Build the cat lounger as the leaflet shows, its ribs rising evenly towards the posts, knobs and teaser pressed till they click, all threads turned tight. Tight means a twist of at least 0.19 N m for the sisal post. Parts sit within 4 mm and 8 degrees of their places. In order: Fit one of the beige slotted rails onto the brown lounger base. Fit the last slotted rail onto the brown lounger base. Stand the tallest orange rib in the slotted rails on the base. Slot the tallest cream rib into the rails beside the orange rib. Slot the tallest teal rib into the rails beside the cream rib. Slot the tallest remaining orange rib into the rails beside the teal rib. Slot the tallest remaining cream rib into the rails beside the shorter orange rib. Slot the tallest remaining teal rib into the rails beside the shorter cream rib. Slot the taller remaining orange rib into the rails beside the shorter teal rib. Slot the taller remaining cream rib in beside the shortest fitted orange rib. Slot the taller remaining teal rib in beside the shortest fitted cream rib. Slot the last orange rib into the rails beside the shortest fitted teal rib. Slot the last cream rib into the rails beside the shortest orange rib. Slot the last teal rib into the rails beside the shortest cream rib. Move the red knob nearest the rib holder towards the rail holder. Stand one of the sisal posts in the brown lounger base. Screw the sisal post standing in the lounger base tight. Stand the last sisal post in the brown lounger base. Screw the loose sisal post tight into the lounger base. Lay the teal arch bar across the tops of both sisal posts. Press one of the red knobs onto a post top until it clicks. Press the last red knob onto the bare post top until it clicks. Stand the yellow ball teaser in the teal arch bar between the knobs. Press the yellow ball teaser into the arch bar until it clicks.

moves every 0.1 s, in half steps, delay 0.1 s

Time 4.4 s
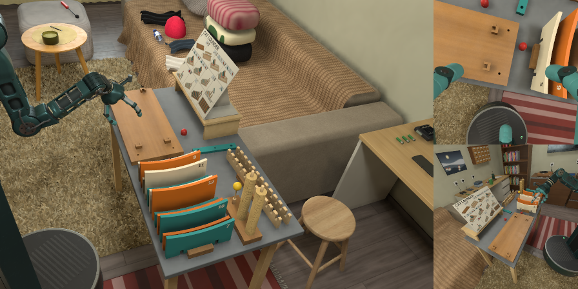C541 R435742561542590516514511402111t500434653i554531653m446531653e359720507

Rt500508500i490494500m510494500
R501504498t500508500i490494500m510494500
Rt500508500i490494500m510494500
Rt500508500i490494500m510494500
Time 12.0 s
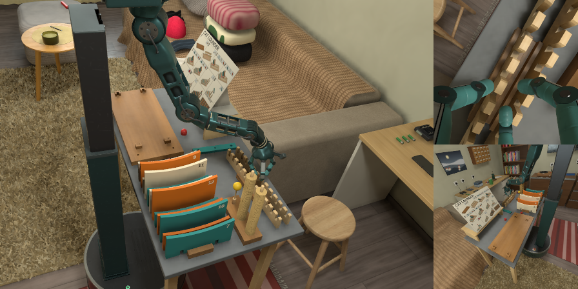C541 R582789534511597478411500455036t500474652i523513652m477513652e500713532

hold
hold
R505506496
hold
R505506496
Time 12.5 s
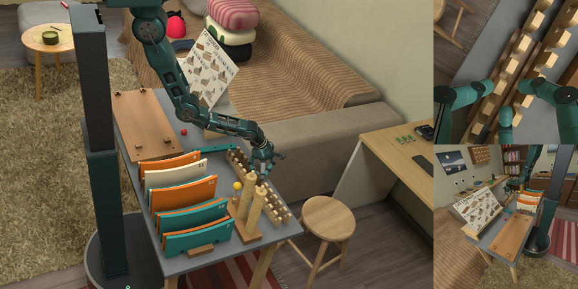C541 R582789534511597478411500455036t500474652i523513652m477513652e500713532

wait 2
R501514494502498501500
R501524491
R502538492
R504546493
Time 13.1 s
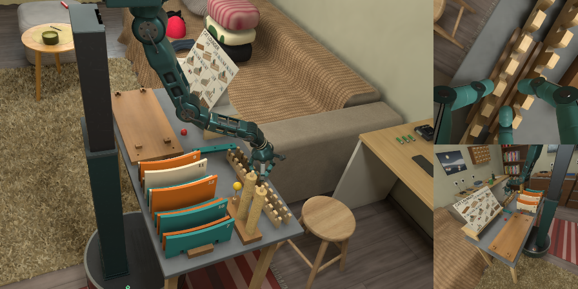C541 R582791533511597478411500455036t500474652i523513652m477513652e500713531

R505548496
R505544496
R505538496
R506534494
